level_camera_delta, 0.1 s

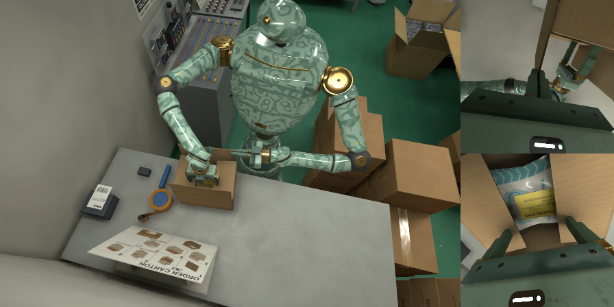R -132 956 394, -2 100 -4, 99 1 -14, 110. L 0 889 498, -99 5 14, -14 1 -99, 3. Base. Camera 1148, -2 87 49, 100 2 0

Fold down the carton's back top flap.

R501502500500501499501 L498501490513500497498 B500500500
